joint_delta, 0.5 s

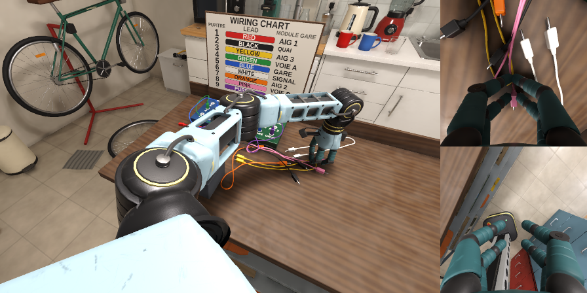R joints 116 72 -100 119 -76 99 -29, 397 -285 195, 0 0 -100, -23 -97 0, 25, tips 19 -20 131, 19 20 131, -19 20 131, -19 -20 131. L joints 74 45 -75 58 -102 87 73, 585 373 19, 1 0 -100, 48 88 1, 0, tips 18 3 131, 19 -9 131, -19 -10 131, -19 11 131. Torso joints 676. Base. Head 66 44. Camera 87 76 530, 29 66 -69, 92 -40 0

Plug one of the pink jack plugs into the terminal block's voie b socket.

R500501500502500500501499t500500500i500501500m500500500r500500500 L631524477523478690262500t500475483i500536474m500535476r500465477 B500500500 E499500
